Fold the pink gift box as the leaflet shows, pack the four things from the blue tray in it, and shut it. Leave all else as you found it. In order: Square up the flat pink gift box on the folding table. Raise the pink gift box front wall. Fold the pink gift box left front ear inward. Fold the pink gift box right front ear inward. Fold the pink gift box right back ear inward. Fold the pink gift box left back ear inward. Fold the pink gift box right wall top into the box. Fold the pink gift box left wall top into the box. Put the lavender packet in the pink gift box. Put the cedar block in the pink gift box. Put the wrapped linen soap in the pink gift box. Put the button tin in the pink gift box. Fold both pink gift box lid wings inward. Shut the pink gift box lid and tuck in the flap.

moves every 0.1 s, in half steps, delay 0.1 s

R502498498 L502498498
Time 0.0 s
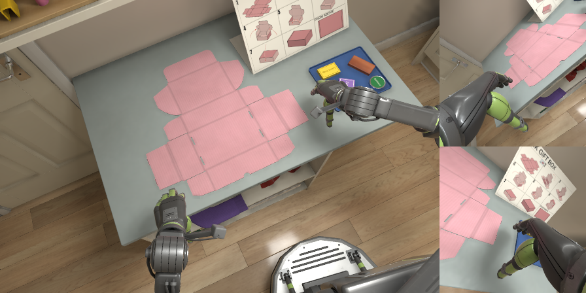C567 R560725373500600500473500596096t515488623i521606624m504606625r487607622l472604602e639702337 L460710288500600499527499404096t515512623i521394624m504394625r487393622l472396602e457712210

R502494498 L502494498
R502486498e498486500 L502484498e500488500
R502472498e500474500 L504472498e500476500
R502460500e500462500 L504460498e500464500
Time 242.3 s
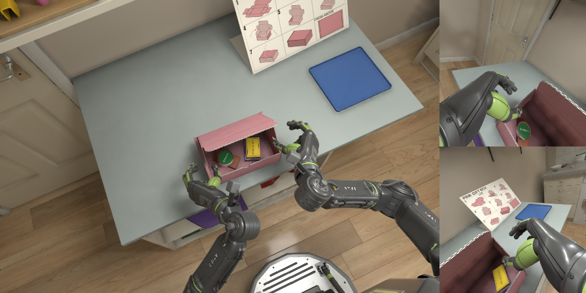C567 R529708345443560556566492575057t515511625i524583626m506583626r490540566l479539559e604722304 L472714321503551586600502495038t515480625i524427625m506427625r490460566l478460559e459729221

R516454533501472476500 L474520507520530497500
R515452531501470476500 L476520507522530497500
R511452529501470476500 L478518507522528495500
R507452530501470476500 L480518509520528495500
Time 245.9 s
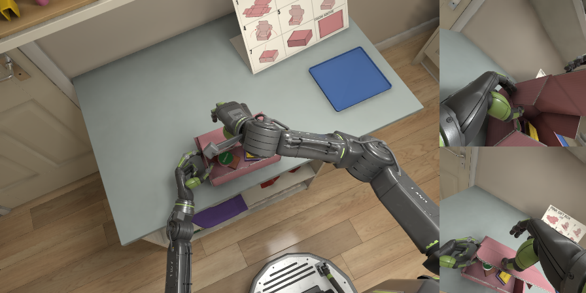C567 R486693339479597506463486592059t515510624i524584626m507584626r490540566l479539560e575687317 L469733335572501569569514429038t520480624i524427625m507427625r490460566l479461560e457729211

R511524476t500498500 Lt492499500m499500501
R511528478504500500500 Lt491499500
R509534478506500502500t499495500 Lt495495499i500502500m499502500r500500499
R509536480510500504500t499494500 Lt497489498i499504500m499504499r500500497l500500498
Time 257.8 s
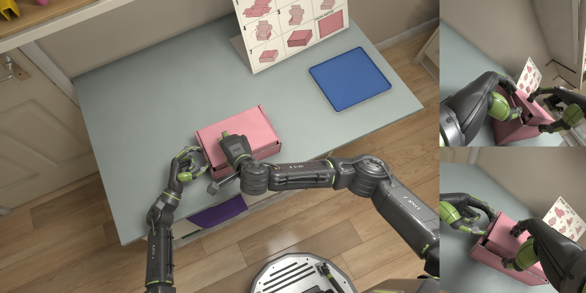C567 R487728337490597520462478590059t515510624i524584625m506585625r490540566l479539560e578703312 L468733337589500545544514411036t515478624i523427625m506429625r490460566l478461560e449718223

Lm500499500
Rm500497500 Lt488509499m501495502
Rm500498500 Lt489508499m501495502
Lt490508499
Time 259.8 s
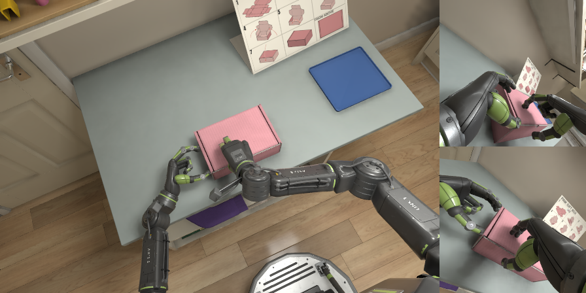C567 R489733334491597521461477589060t515510624i524584625m506586625r490540566l479539560e579707310 L465727333590503544544514411074t503506621i523416625m506416625r490460566l478461560e443714216

R504516498 L464452454t511486503
R504516498 L462454454t509486502
Rm501495501 L472466467t505493501
L489484485
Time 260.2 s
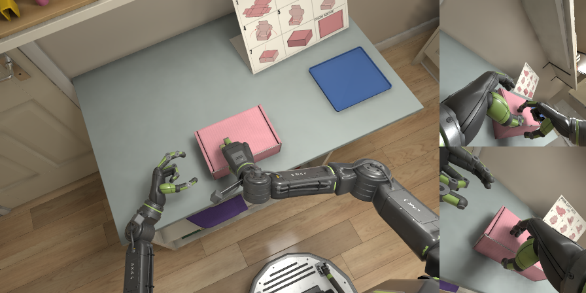C567 R489733334490597522461476589061t515509624i523584625m506586625r490540566l479539560e579707310 L457717323589503545544514411064t514494624i523415625m506414625r490460566l478461560e438707207

Rm501494501
Lt500499500
hold
Ri500501500
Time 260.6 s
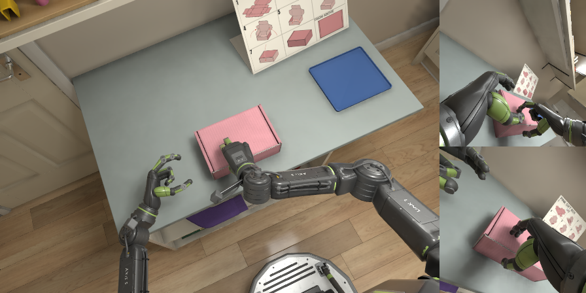C567 R489733334490597523461475589060t515509624i524584625m506585625r490540566l479539560e579707310 L456716322590503544543514411062t515492624i523415625m506414625r490460566l478461560e438707207

Rm500494501
L504498502
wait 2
R504512498
R504494496m501493501
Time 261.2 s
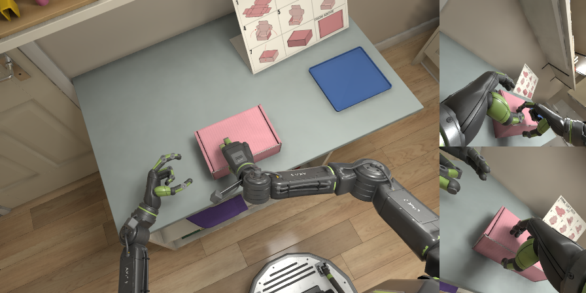C567 R488733334490597523461475589060t515509624i524585625m506585625r490540566l479539560e579707310 L457716322590503544543514411062t515492624i523415625m506414625r490460566l478461560e438707207

R508472492t500494500i500506500m501500502
R522450495500500502500t500486500i500513500m501511501
R544440500508500504500m500516500e533484522
R570450507514500507500m499511499e561490527
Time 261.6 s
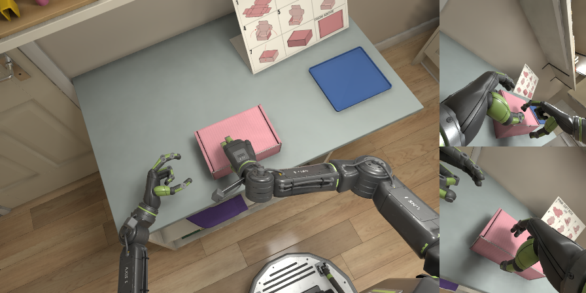C567 R493725334489597524461474588082t515498625i524596625m507593627r490540566l479539560e583705313 L456716322590503544543514411062t515492624i523415625m506414625r490460566l478461560e438707207

R588460512518500507500e583498524
R595466516520500509500m499502499e593500518 L502498500
R595466516522500509500
R595468516522500509500
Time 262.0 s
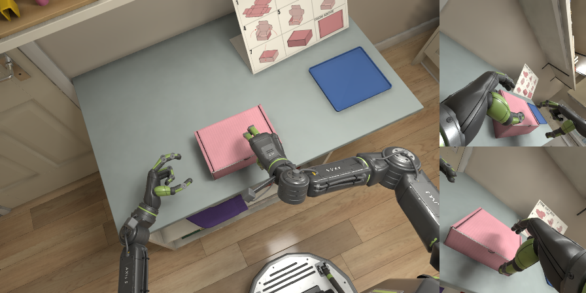C567 R510718337484592536463461584087t515495624i524598625m506598626r490540566l479539560e597705316 L456716322590503544543514411062t515492624i523415625m506414625r490460566l478461560e438707207

R589468514520500507500
R556478507512500505500
R520492501
hold
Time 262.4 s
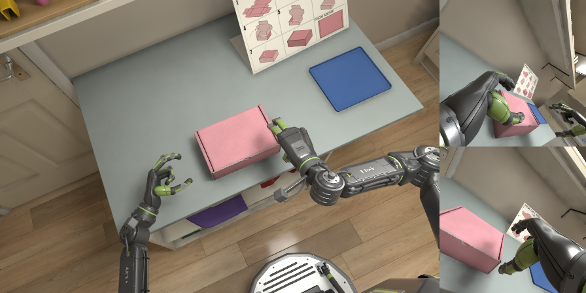C567 R524713340479587546465450579087t515495624i524598625m506598625r490540566l479539560e616704317 L457716322590503544543514411062t515492624i523415625m506414625r490460566l478461560e438707207

hold
hold
hold
R504498500
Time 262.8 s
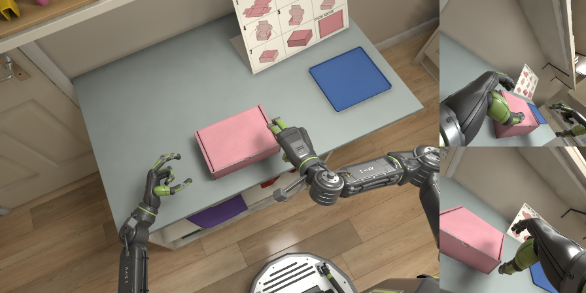C567 R524713340480587546465450579087t515495624i524598625m506598625r490540566l479539560e615704317 L456716322590503544543514411062t515492624i523415625m506414625r490460566l478461560e438707207

R504498500
hold
hold
hold
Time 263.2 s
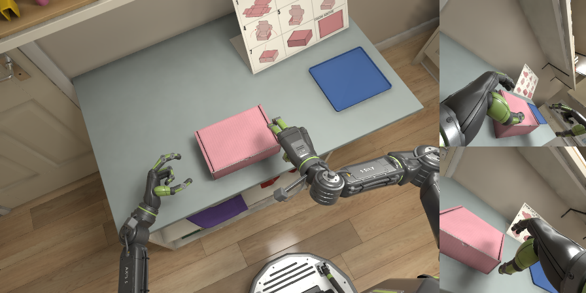C567 R524713340480587546465450579087t515495624i524598625m506598625r490540566l479539560e616704317 L456716322590503544543514411062t515492624i523415625m506414625r490460566l478461560e438707207

hold
hold
hold
hold
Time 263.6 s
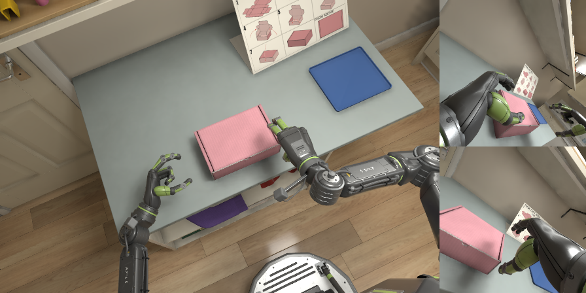C567 R524713340480587546465450579087t515495624i524598625m506598625r490540566l479539560e616704317 L456716322590503544543514411062t515492624i523415625m506414625r490460566l478461560e438707207

done
